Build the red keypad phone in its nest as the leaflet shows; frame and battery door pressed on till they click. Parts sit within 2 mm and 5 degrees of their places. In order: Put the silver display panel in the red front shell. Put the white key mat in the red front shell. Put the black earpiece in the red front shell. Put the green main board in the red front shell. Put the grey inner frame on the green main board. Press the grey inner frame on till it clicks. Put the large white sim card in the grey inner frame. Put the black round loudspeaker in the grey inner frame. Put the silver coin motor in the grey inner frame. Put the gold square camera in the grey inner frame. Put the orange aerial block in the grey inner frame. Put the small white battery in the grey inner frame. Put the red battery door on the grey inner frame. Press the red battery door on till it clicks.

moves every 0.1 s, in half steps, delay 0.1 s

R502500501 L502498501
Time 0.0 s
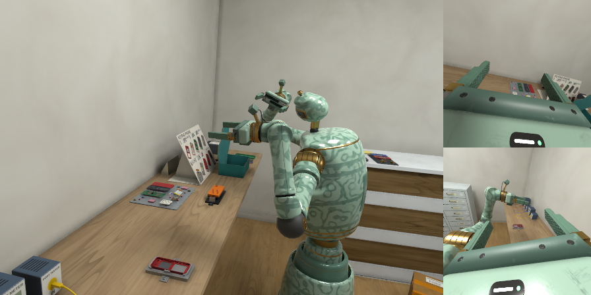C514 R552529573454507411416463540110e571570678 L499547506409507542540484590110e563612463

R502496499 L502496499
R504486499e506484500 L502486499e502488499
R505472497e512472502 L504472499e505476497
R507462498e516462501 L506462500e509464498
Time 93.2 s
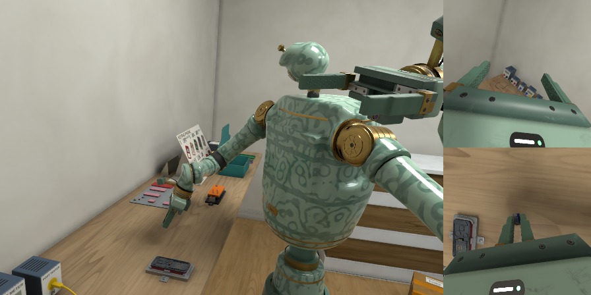C514 R458637492460592494483499598015e501595564 L533503343406507467466484593110e616565360

R520498451500462500500
R520500451498464501500
R520500451498464501500
R522498451500462500500
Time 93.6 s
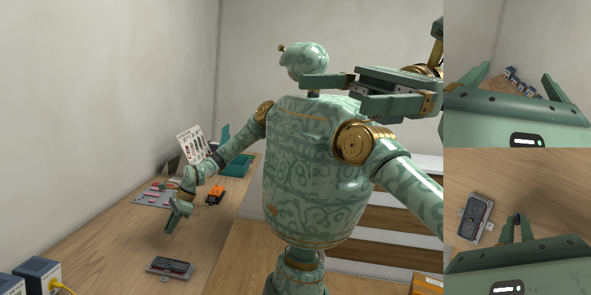C514 R462637481463591483455499590015e500595560 L533503343406507467466484593110e616565360

R520498451500462500500
R520498451500464500500
R522498451499464498500
R522498451498462499500
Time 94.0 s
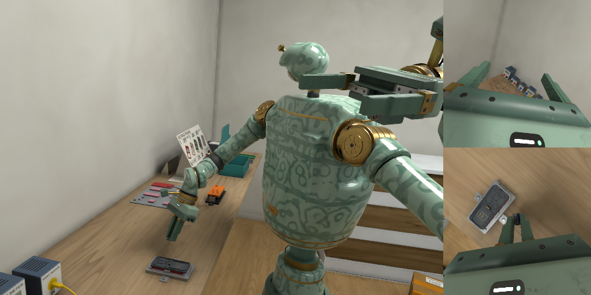C514 R467637470470592473432499573015e497594554 L533503343406507467466484593110e616565360

R523500453498464501500
R523500453500464500500
R523498453500462500500
R521498453498462501500
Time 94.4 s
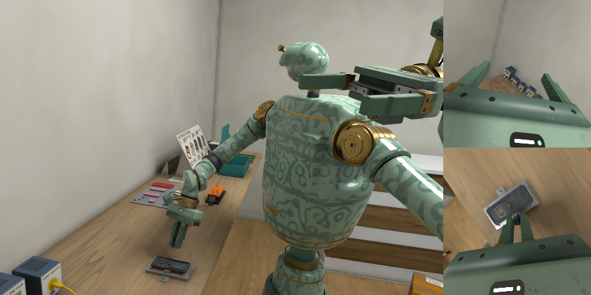C514 R471637459479592466414499551015e495593548 L533503343406507467466484593110e616565360

R520504457498466501500
R516510467500468500500e502502475
R510522483500478500500
R505532495500490500500
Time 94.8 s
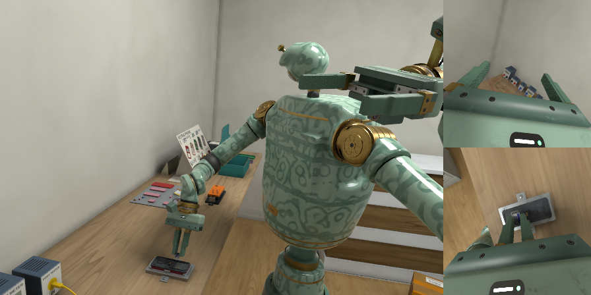C514 R475639451487592462405499530015e495592543 L533503343406507467466484593110e616565360

R502524501500496500500
hold
hold
hold
